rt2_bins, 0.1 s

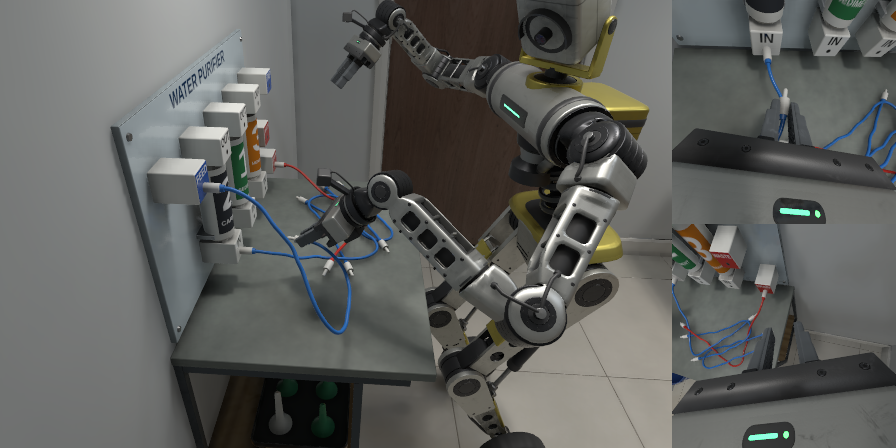R 430 -351 267, 65 16 -74, 24 -97 0, 28. L 541 138 112, 68 -33 -66, -44 -90 -1, 13. Base. Camera 556 849 616, -9 -83 -55, -100 10 1

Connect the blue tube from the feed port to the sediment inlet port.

0 128 128 128 128 128 128 189 129 117 127 128 128 141 255 128 128 128
